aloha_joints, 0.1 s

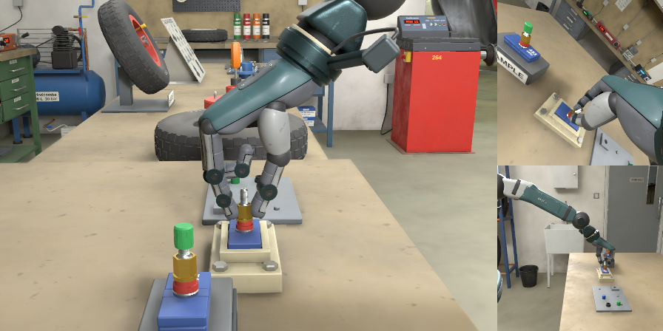R joints 16 17 101 24 2, 622 -147 62, 2 2 -100, 95 -30 1, 1, tips 14 34 124, 16 57 126, 6 43 69. Torso joints 486. Camera 787 335 240, -32 -91 -26, -94 34 -1
[0.283, 0.294, 1.769, 0.422, 0.031, 0.01, 0.014, 0.034, 0.124, 0.016, 0.057, 0.126, 0.006, 0.043, 0.069, 0.486]

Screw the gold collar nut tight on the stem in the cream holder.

[0.304, 0.267, 1.846, 0.335, 0.425, 0.00, 0.017, 0.045, 0.121, 0.018, 0.047, 0.122, 0.006, 0.043, 0.066, 0.486]
